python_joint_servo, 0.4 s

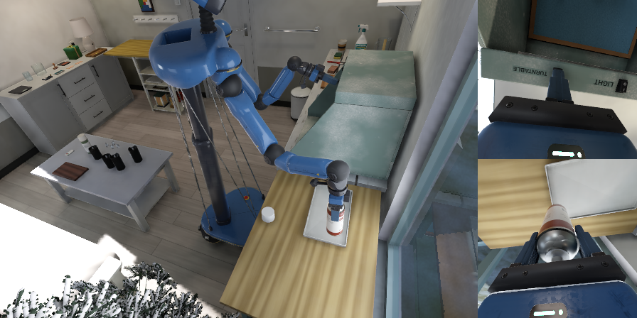R joints 55 40 75 3 -111 -27, 421 -685 1088, 8 -3 -100, 45 89 1, 67. L joints -30 29 119 0 -80 0, 615 -91 1333, 81 -46 -37, 50 87 0, 0. Torso joints 801. Base. Camera 65 -1308 1993, 1 75 -66, 99 -11 -12
right.servo_j([0.961, 0.694, 1.313, 0.052, -1.935, -0.469])
right.gripper.move(0.067)
left.servo_j([-0.517, 0.508, 2.074, 0.005, -1.389, 0.000])
left.gripper.move(0.000)
torso.move(0.801)
base.move(0.000, 0.000, 0.000)

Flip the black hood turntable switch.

right.servo_j([0.874, 0.396, 1.712, 0.082, -1.946, -0.189])
right.gripper.move(0.058)
left.servo_j([-0.515, 0.533, 2.026, 0.006, -1.367, 0.000])
